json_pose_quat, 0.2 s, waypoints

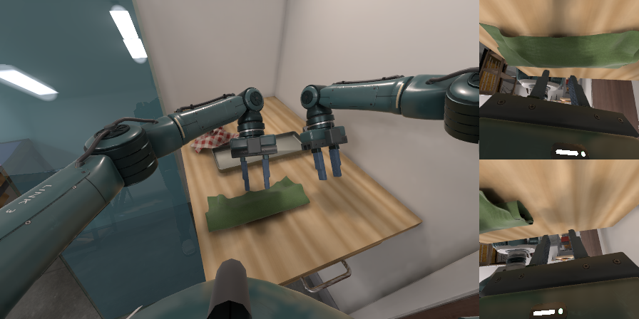R 449 -255 890, -68 -15 -72, 29 -95 -8, 37. L 418 -58 889, -68 -8 -73, 3 -100 8, 38. Base. Head -2 42. Camera 113 -3 1251, 74 -3 -67, -4 -100 0
{"right": {"position": [0.449, -0.255, 0.890], "rotation": [0.020, 0.916, 0.150, -0.372], "gripper": 0.037}, "left": {"position": [0.418, -0.058, 0.889], "rotation": [0.042, 0.930, 0.001, -0.366], "gripper": 0.038}, "base": [0.000, 0.000, 0.000], "head": [-0.037, 0.731]}

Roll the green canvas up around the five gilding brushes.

{"right": {"position": [0.446, -0.243, 0.891], "rotation": [0.006, 0.914, 0.227, -0.337], "gripper": 0.042}, "left": {"position": [0.413, -0.050, 0.891], "rotation": [0.054, 0.942, -0.057, -0.327], "gripper": 0.042}}
